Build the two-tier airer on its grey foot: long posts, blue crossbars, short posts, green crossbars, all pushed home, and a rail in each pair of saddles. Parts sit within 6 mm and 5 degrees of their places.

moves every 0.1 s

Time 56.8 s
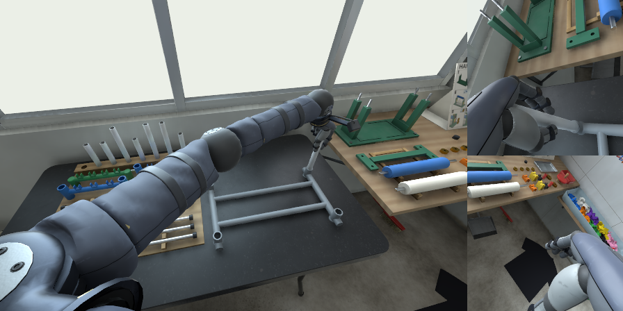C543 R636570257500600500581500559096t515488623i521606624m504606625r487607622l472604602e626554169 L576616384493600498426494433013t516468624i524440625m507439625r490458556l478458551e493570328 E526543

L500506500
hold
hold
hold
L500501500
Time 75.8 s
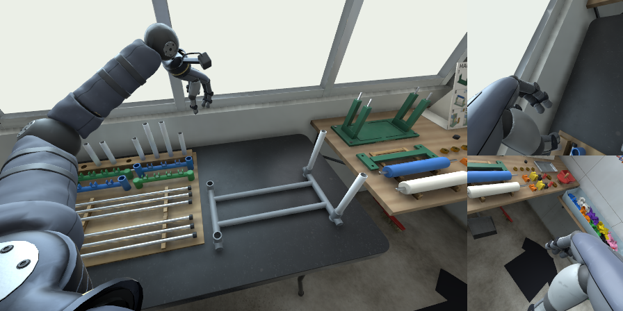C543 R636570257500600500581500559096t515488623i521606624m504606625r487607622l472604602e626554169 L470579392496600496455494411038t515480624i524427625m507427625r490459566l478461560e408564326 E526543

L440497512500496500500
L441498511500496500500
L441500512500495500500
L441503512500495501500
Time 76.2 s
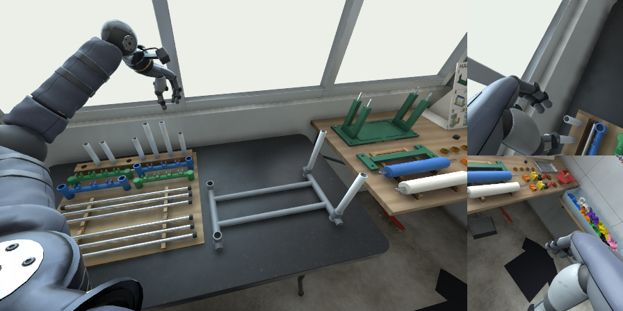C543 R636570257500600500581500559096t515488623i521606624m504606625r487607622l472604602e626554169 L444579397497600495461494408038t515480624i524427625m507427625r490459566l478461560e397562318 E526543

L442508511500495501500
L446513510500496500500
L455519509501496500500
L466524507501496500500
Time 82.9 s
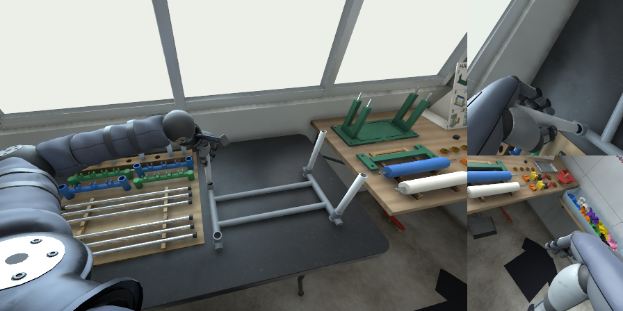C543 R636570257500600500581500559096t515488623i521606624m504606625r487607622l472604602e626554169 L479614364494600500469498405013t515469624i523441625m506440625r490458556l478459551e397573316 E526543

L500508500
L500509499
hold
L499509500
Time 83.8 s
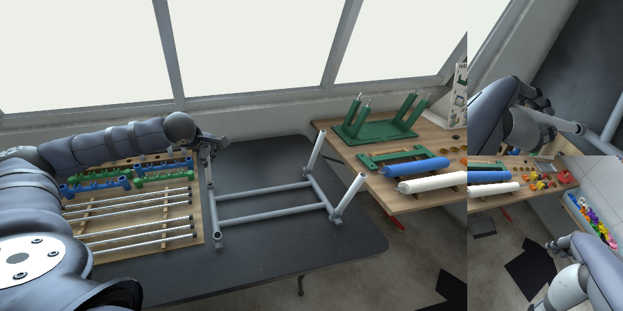C543 R636570257500600500581500559096t515488623i521606624m504606625r487607622l472604602e626554169 L479615364494600500469498405013t515469624i523442625m506440625r490458556l478459551e397573316 E526543

L499489500
L500488500
L500490499
hold
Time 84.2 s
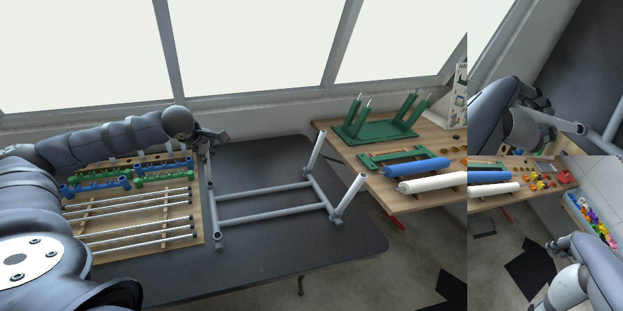C543 R636570257500600500581500559096t515488623i521606624m504606625r487607622l472604602e626554169 L479611364494600500469498405013t515469624i523442625m506440625r490458556l478459551e397572316 E526543

hold
hold
hold
L500503501497500498500
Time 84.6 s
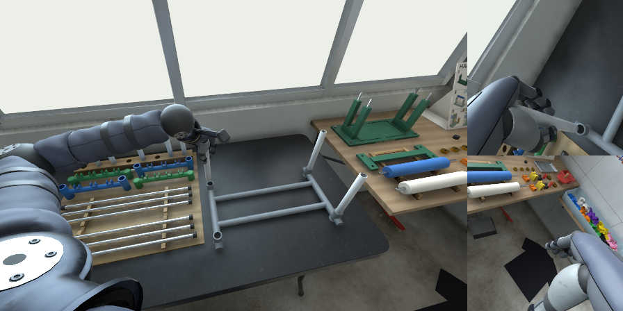C543 R636570257500600500581500559096t515488623i521606624m504606625r487607622l472604602e626554169 L479610364495600499469497405013t515469624i523442625m506440625r490458556l478459551e397572316 E526543

L500507501495500497500
L500508501
L500507500499500499500
L500506500
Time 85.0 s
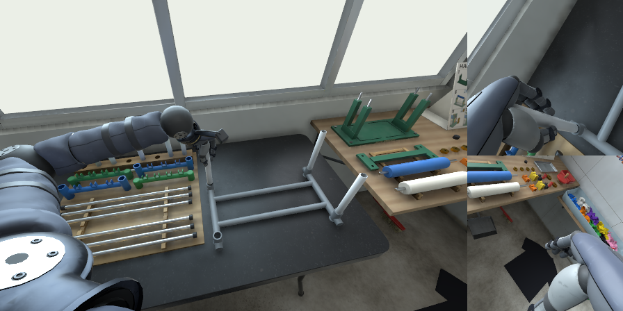C543 R636570257500600500581500559096t515488623i521606624m504606625r487607622l472604602e626554169 L479613364498600495469494405013t515469624i523442625m506440625r490458556l478459551e396573316 E526543

L500506500
L500508500
L500509500
L500506500
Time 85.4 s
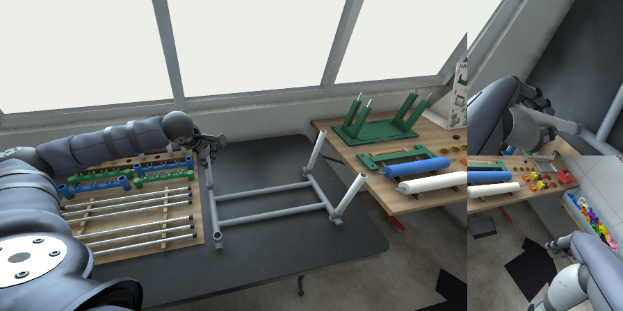C543 R636570257500600500581500559096t515488623i521606624m504606625r487607622l472604602e626554169 L479617364498600495469494405013t515469624i523442625m506440625r490458556l478459551e396573315 E526543

hold
hold
hold
L499501500
L499504500
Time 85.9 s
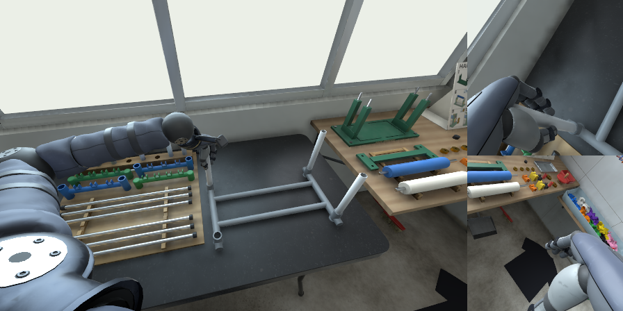C543 R636570257500600500581500559096t515488623i521606624m504606625r487607622l472604602e626554169 L479617364498600495469494405013t515469624i523442625m506440625r490458556l478459551e396574315 E526543

L500506500
L500507500
L500507500
L500507500
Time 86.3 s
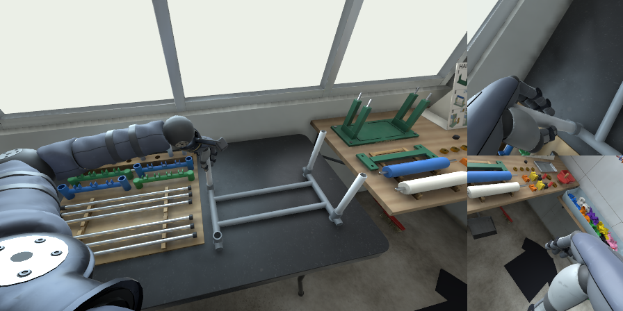C543 R636570257500600500581500559096t515488623i521606624m504606625r487607622l472604602e626554169 L479619365498600495469495405013t515469624i523442625m506440625r490458556l478459551e396574315 E526543

L500510499
L499513500
L499515500
L499518499
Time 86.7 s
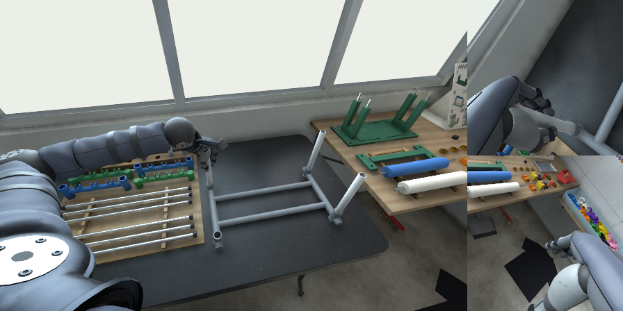C542 R636570257500600500581500559096t515488623i521606624m504606625r487607622l472604602e626554170 L479620365498600496469496405012t514469624i523443624m506441624r490458556l478459551e396575316 E526543

L499520499
L498522500
L498522499
hold
hold
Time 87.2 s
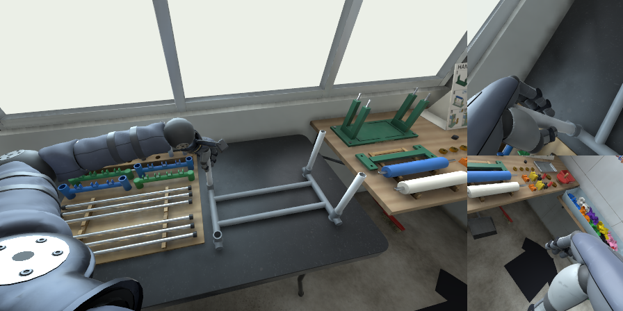C542 R636570257500600500581500559096t515488623i521606624m504606625r487607622l472604602e626554170 L479620366499600497469496405012t514470624i523443624m506442624r490458556l478459551e396575316 E526543

L498515499t501495499i500501500m500501500
L498508499t501500500i500500501m500501500
L499499499t500502500i500499500m500499500
L499488498t500503500i500497500m500497500
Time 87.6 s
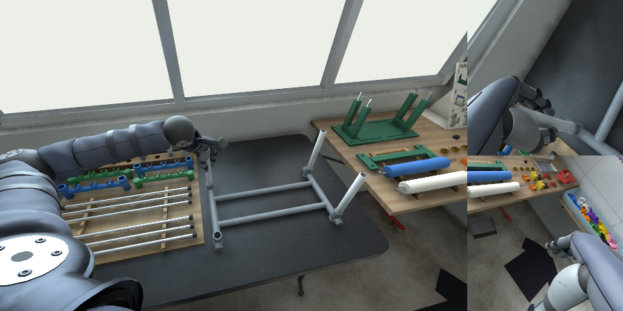C543 R636570257500600500581500559096t515488623i521606624m504606625r487607622l472604602e626554169 L479619364498600495469494405015t515471624i523442625m506440624r490458556l478459551e396575315 E526543

L499472499t499504500i500496500m500496500
L500458499t500507500i500489500m500491500r500501502l500501501
L499449500500499500500t500507500i500488500m500490501l501503503
L495446504500497500500i500490500m500492501r500501506l501502505
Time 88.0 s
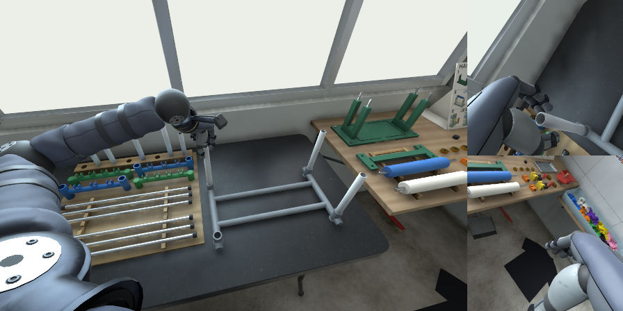C543 R636570257500600500581500559096t515488623i521606624m504606625r487607622l472604602e626554169 L478603364498600495470495405030t515478624i523432625m506432625r490459558l478460552e397571317 E526543

L483453516500496500500m500495501r500501504l500501503
L471465527500495501500l500500502
L461481534500494500500i500499500r500500502l500499503
L456493538500493500500r500500502
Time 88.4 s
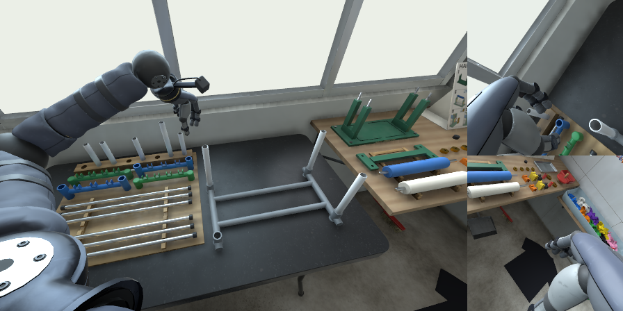C543 R636570257500600500581500559096t515488623i521606624m504606625r487607622l472604602e626554169 L464587377498600495478494403038t515480624i523427625m506427626r490460562l478461557e396566317 E526543

L454499540500493501500r500500502e489491491
L455501541501494501500r500500502l500500502e493493494
L457500539501494500500r500500502
L459501536501494500500r500500502
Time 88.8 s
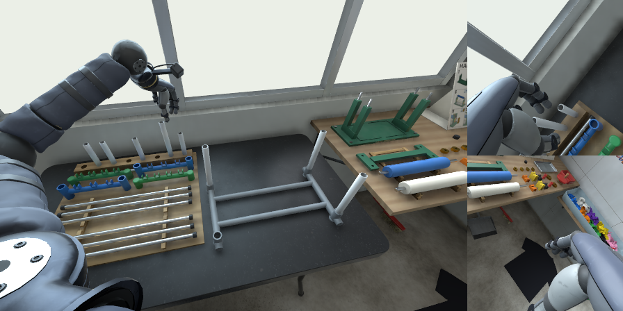C543 R636570257500600500581500559096t515488623i521606624m504606625r487607622l472604602e626554169 L445587394498600494488494401038t515480624i523427625m506427626r490460565l478460559e393563314 E526543

L463505532501495501500l501501501
L469509528501496501500
L479515520501496500500
L488519511500497500500
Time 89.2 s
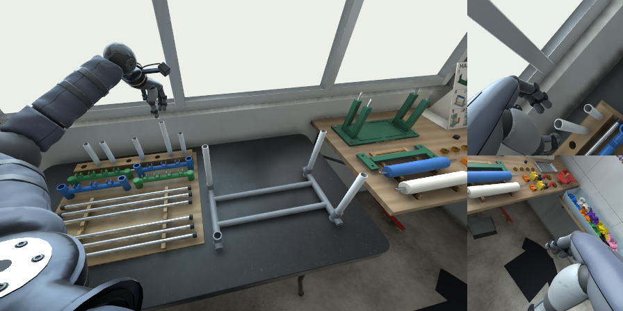C543 R636570257500600500581500559096t515488623i521606624m504606625r487607622l472604602e626554169 L434591404498600495493495400038t515480624i523427625m506427626r490460566l479461560e394564315 E526543

L495519504
L499515501
L500508500
hold
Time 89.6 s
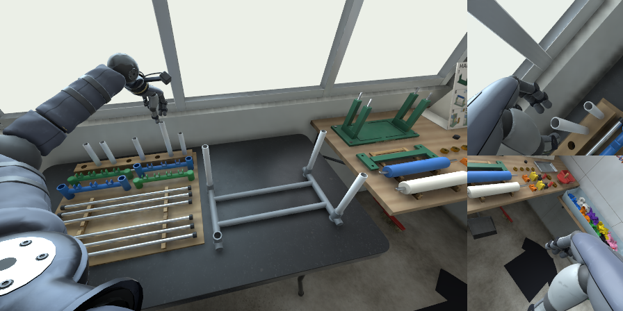C543 R636570257500600500581500559096t515488623i521606624m504606625r487607622l472604602e626554169 L432597405498600495494495400038t515480624i523427625m506427626r490460566l479461560e394566315 E526543

hold
L500508499t500496500i500503500m500505500
L500516500t500495500i500504500
L500525500
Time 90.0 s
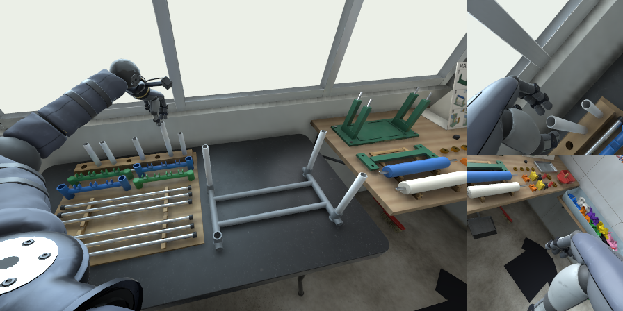C543 R636570257500600500581500559096t515488623i521606624m504606625r487607622l472604602e626554169 L432600405498600495494495400032t515477624i523429625m506430626r490460566l479461560e393566314 E526543

L500531500i500501500l500500499
L500535500t501493499i500502500m500504499r500499498l500500498
L500535500t500499499i501500500m500501499r500499500l500500499
L500531500t500501500i500501500m500499500r500500501l500500501
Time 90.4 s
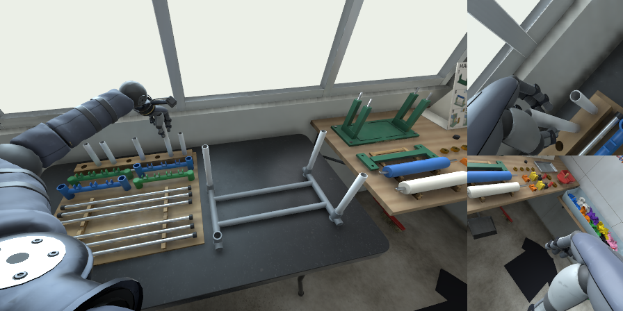C543 R636570257500600500581500559096t515488623i521606624m504606625r487607622l472604602e626554169 L432617405498600495494494400025t515472624i524431625m506434625r490459565l479461559e393569313 E526543

L500525500l500500501
L500518500t500501501
L500512500
L501506499
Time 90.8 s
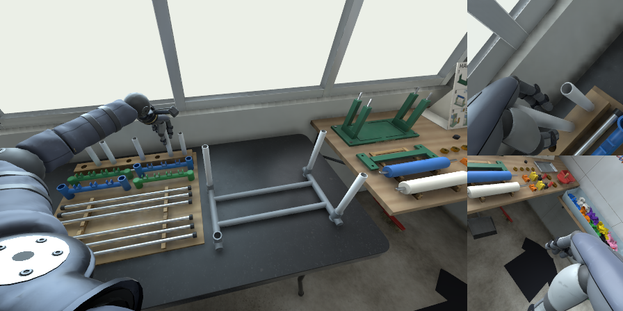C543 R636570257500600500581500559096t515488623i521606624m504606625r487607622l472604602e626554169 L432624405498600495494494400028t515475625i523432625m506432625r490460566l479461560e393572312 E526543

hold
L500500500
hold
Lt500495500i500503500m500504500
Lt500494500i500509500m500505500
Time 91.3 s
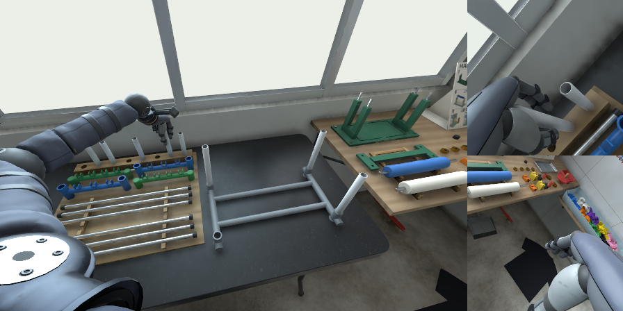C543 R636570257500600500581500559096t515488623i521606624m504606625r487607622l472604602e626554169 L432624405498600495494495400024t515472625i523433625m506433625r490460566l479461560e393572312 E526543

Lt500494500m500505500
Lt500495500i500504500m500505500
Lt500500499i500502500m500505500
Lt500495498m500501499r500500499
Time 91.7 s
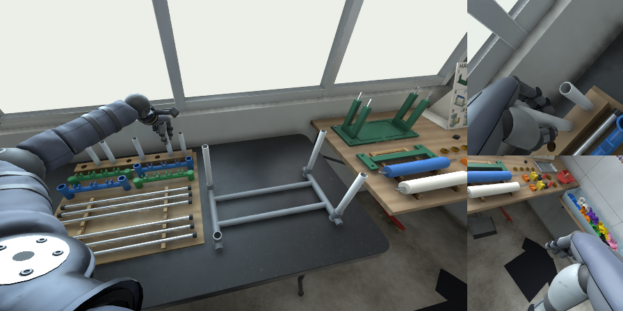C543 R636570257500600500581500559096t515488623i521606624m504606625r487607622l472604602e626554169 L432624405498600495494494400015t515469625i523439625m506439625r490460566l479461560e393572313 E526543

Lt501491497i500503499m500501498r500500497l500500498
Lt501489497i499503499m500502498l501500497
L500498500i499503499r500500497
L500491500r500500497l501499497
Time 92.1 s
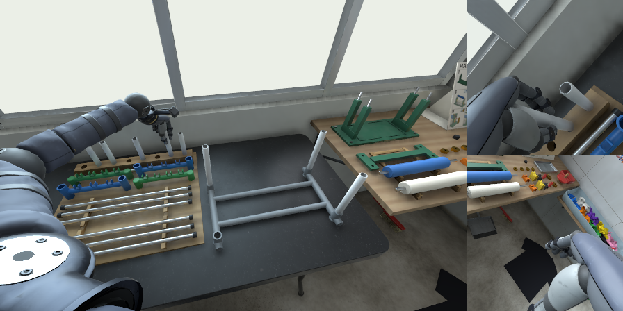C543 R636570257500600500581500559096t515488623i521606624m504606625r487607622l472604602e626554169 L432623405498600494494494400013t515468624i523440625m506439624r490460563l479461557e393572313 E526543

L500481500i500504499r500500497
L500470500r500500497l500500498
L500462499501503501500r500500497l500500498
L503456495501510500500l500500498e496486499
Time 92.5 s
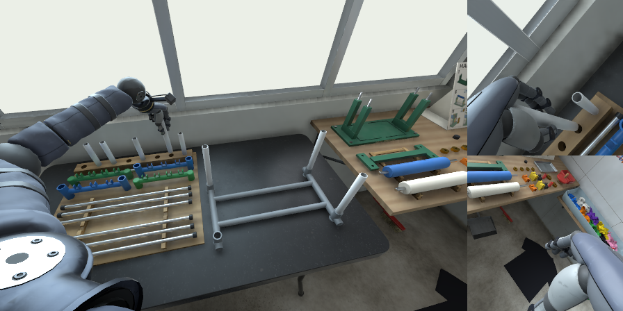C543 R636570257500600500581500559096t515488623i521606624m504606625r487607622l472604602e626554169 L433612405498600495493495400013t515468624i524440625m506439624r490460560l479461554e393569313 E526543

L507454488500517500500m500503499r500499497l500499498e494484497
L513458478500521500500
L518463471500522500500
L522469465499522500500r499499499l500499499
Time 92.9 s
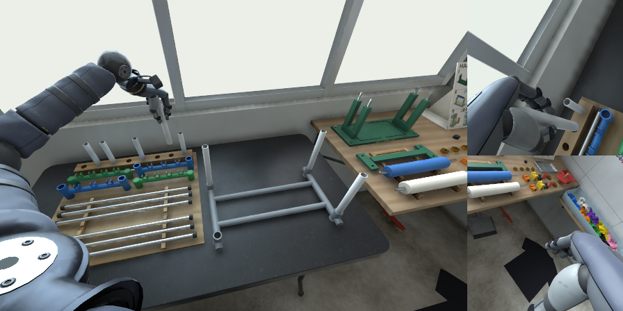C543 R636570257500600500581500559096t515488623i521606624m504606625r487607622l472604602e626554169 L439592394496600497461495408013t515468624i524440625m506439624r491459557l479460552e389563310 E526543

L524475461499521500500
L525481459500521500500
L526485458499522499500t501491498r500499499l500499499
L527488456499522499500
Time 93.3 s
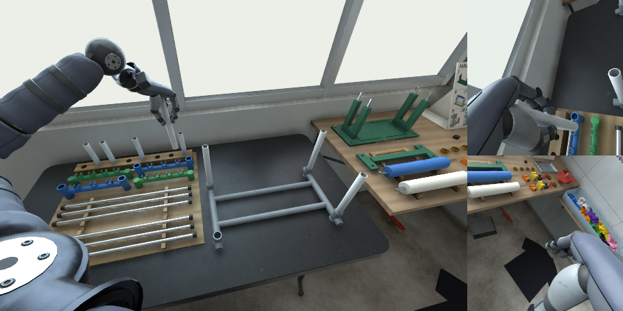C543 R636570257500600500581500559096t515488623i521606624m504606625r487607622l472604602e626554169 L449584379495600498436495423013t515468624i524440625m506439624r490458557l478459551e385559305 E526543

L527492456499522500500
L527496456499522500500
L528500455499521500500
L528505455499521499500
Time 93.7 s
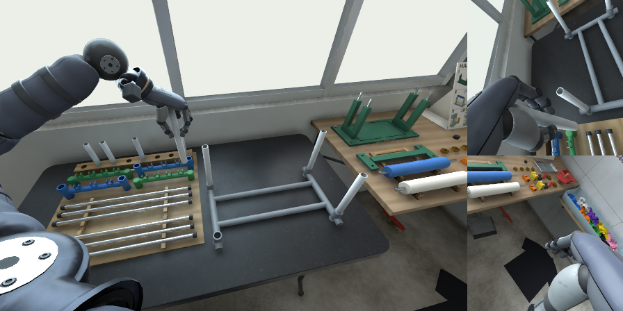C543 R636570257500600500581500559096t515488623i521606624m504606625r487607622l472604602e626554169 L461582359494600500415495448013t515468624i524440625m506439624r490458556l478458551e383557302 E526543

L527509456499522499500
L527512457499522500500
L527515458499521500500
L526519459499521499500
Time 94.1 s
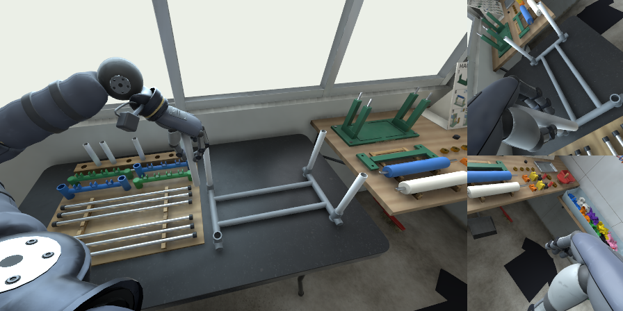C543 R636570257500600500581500559096t515488623i521606624m504606625r487607622l472604602e626554169 L474588338494600502402495482013t515468624i524440625m506439624r490458556l478458551e383558303 E526543

L525521459499522499500
L523522461500521500500
L522523463500520500500e511511513
L520522468500518500500
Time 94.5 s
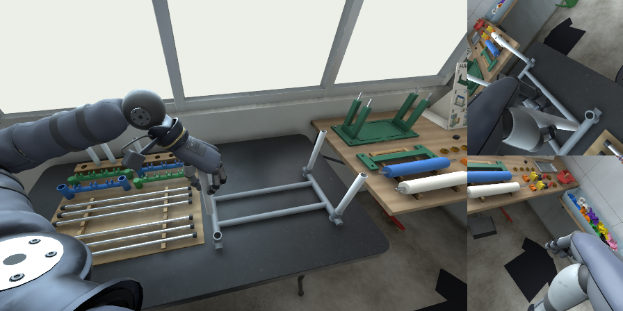C543 R636570257500600500581500559096t515488623i521606624m504606625r487607622l472604602e626554169 L484598322495600503401494514013t515468624i524440625m506439624r490458556l478458551e387563307 E526543

L516521474499516500500
L511522482499513500500
L506521489500509499500
L503518495500505499500
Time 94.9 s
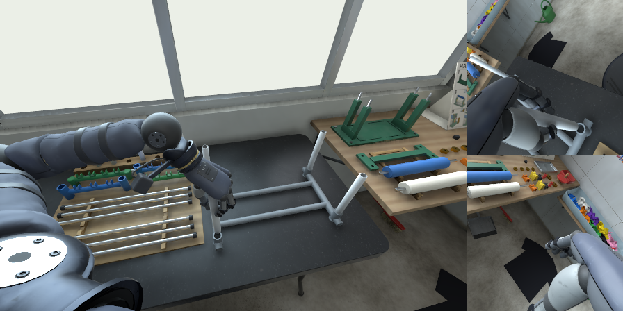C543 R636570257500600500581500559096t515488623i521606624m504606625r487607622l472604602e626554169 L488607315496600504405495531013t515468624i524440625m506439624r490458556l478458551e391569311 E526543

L501514498
L500508500
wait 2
Li499505498r500499500
hold
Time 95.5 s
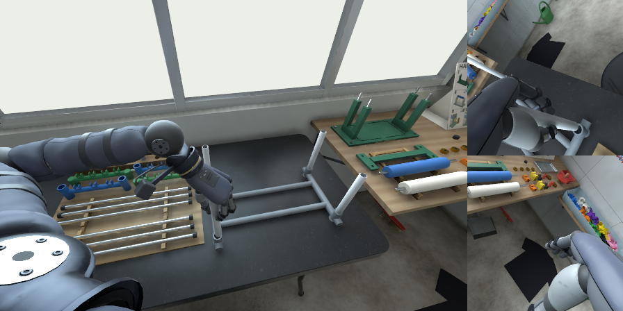C543 R636570257500600500581500559096t515488623i521606624m504606625r487607622l472604602e626554169 L489610315496600504405495531013t515468624i524440625m506439624r490458556l478458551e391570311 E526543

L500503501500500502500
L500506501501500503500
L500507501
L499506500
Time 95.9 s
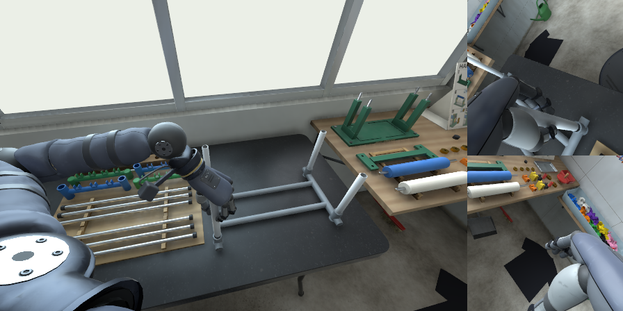C543 R636570257500600500581500559096t515488623i521606624m504606625r487607622l472604602e626554169 L489612315494600504405493531013t515468624i524441625m506439624r490457556l478458551e392571312 E526543

L499506500
L500507500
L500508500
L500508500
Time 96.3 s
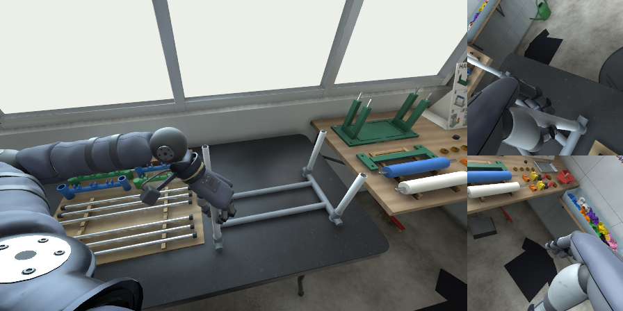C543 R636570257500600500581500559096t515488623i521606624m504606625r487607622l472604602e626554169 L488616315494600504405493531013t515468624i524441625m506439624r490457556l478458551e392572311 E526543

L500505500
L500502500
hold
hold
hold
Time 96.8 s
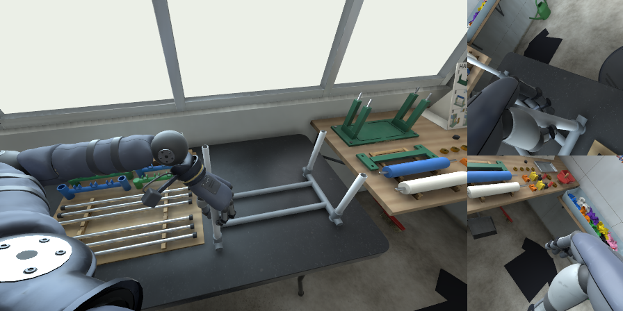C543 R636570257500600500581500559096t515488623i521606624m504606625r487607622l472604602e626554169 L488617315493600504405492531013t515468624i524441625m506439624r490457556l478458551e392572311 E526543

L500502499
L500505499
L500507500
L500507500
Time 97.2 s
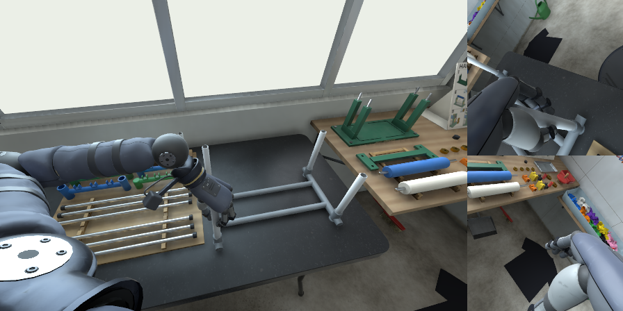C543 R636570257500600500581500559096t515488623i521606624m504606625r487607622l472604602e626554169 L489619315494600504405493531013t515468624i524441625m506439624r490457556l478458551e392573311 E526543

L500507500
L499508500
L499511500
L499513501
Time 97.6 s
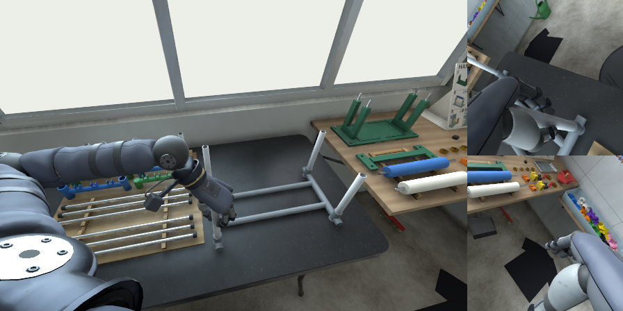C542 R636570257500600500581500559096t515488623i521606624m504606625r487607622l472604602e626554169 L489620315494600505405493531012t515468624i524442624m506440624r490457556l478458551e392573311 E526543

L499515501t501490497i499502499
L499515501
L498516501
L498517501
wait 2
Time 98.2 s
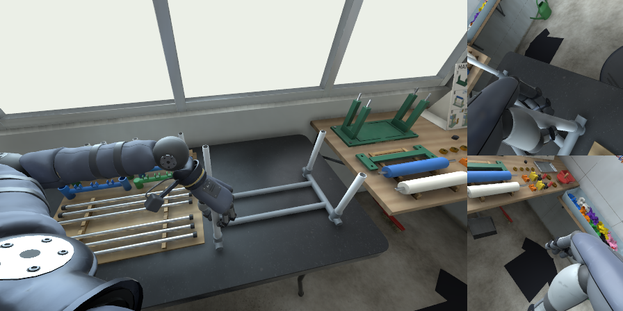C542 R636570257500600500581500559096t515488623i521606624m504606625r487607622l472604602e626554170 L489620316495600505405493531013t515469624i523442624m506441624r490457556l478458551e392573312 E526543

L498510501t501494499i500501500m500501500
L498503501t501500500i500501500m500501500
L499496501t500502500i500499500m500499500
L499487500t500503500i500497500m500497500
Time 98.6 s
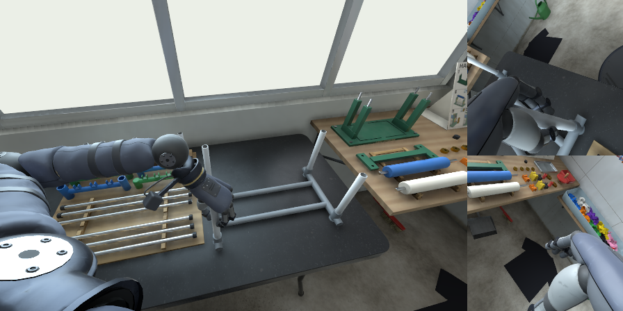C543 R636570257500600500581500559096t515488623i521606624m504606625r487607622l472604602e626554169 L488619315494600504405493531016t515470624i523440624m506439624r490457556l478458551e392573310 E526543

L499474500t500504500i500496500m500496500
L500465500t500505500i500494500m500494500r500501502l500501501
L500459500i500494501m500494501r500500504l501502505
L500456500i500495501r500501504l500501503
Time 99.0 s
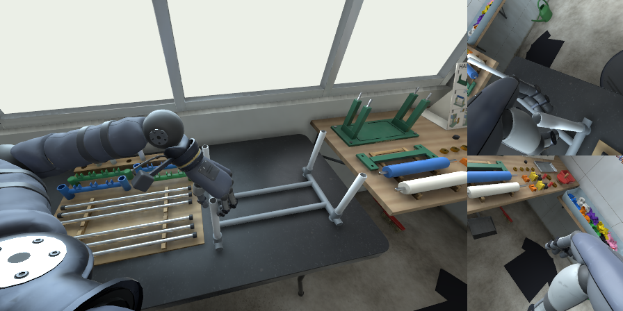C543 R636570257500600500581500559096t515488623i521606624m504606625r487607622l472604602e626554169 L488605315494600505405493531026t515475624i523434625m506434624r490458558l478459552e393570313 E526543

L500458500r500503504l501502506
L500463500i500498500m500499500r500502504
L500469500m500499500r500502504
L500474499r500500502l500500502
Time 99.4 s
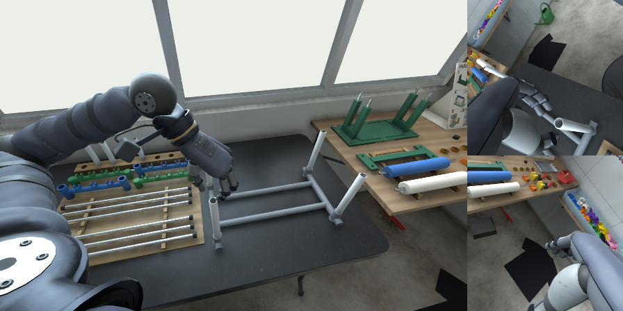C543 R636570257500600500581500559096t515488623i521606624m504606625r487607622l472604602e626554169 L488587315494600505405493531029t515476624i523431625m506431625r490460564l479461558e396567317 E526543

L500480500r500500502
L500486500r500500502l500500501
L500493500r500500502
L500498500
